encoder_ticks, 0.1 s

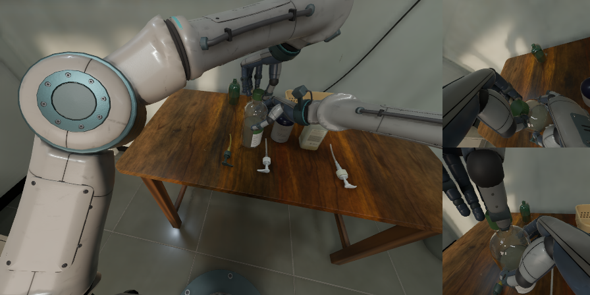R joints 155 46 27 114 -31 -14 44, 563 -71 167, 3 77 -64, 100 -4 1, 64, tips 15 8 123, 20 88 123, 4 85 123, -13 82 120, -28 83 106. L joints 135 -5 71 58 -37 -120 129, 565 -69 257, 0 0 -100, -82 -57 0, 26, tips 15 -23 122, 21 -63 123, 4 -64 123, -13 -57 120, -27 -58 108. Torso joints 587. Camera 130 6 493, 68 5 -73, 7 -100 0
3817,2571,2358,3349,1695,1886,2553,64,15,8,123,20,88,123,4,85,123,-13,82,120,-28,83,106,3583,1989,2851,2706,1627,677,3514,26,15,-23,122,21,-63,123,4,-64,123,-13,-57,120,-27,-58,108,587

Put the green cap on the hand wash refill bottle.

3819,2571,2358,3350,1695,1885,2554,49,18,55,106,21,64,123,4,69,121,-12,76,119,-28,83,106,3584,1995,2847,2725,1623,688,3520,10,16,-36,119,20,-56,122,4,-58,121,-13,-56,120,-27,-58,108,587
